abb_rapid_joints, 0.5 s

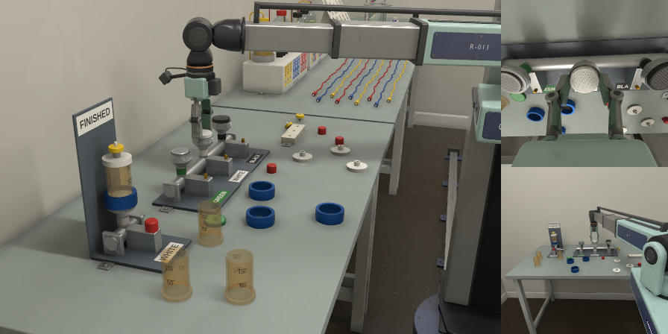R joints 70 92 172 181 0 -92 21, 332 -762 120, 0 0 -100, -100 1 0, 46. Torso joints 605. Base. Camera 1538 -229 560, -88 -30 -38, -32 95 0
MoveAbsJ [69.7,92.3,171.6,181.5,-0.2,-92.2,20.7], vmax, fine, tool0;
g_MoveTo 46.3;
Set_torso [605.5];
Set_base [0.0,0.0,0.0];

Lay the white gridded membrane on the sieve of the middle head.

MoveAbsJ [69.7,92.2,171.4,181.3,-0.2,-92.1,20.7], vmax, fine, tool0;
g_MoveTo 58.4;
